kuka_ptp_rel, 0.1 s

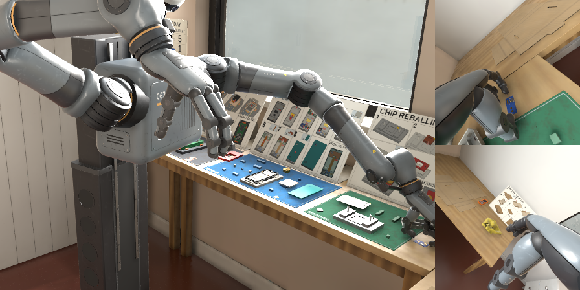R joints 51 132 -31 118 121 -62 18, 467 -421 438, 1 0 -100, 100 0 1, 96, tips 17 -13 122, 29 106 123, 6 107 125, -18 107 121. L joints 71 54 -100 66 84 -21 25, 734 310 3, 1 0 -100, -98 22 -1, 25, tips 17 -18 107, 27 -76 109, 6 -43 75, -13 -40 67. Torso joints 644. Base. Camera 873 -1014 667, -49 81 -32, 85 53 3

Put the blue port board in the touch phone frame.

L: PTP_REL {A1 -0.12, A2 -0.15, A3 0.03, A4 -0.21, A5 0.05, A6 0.07, A7 -0.10}
L: GRIP(25.9)
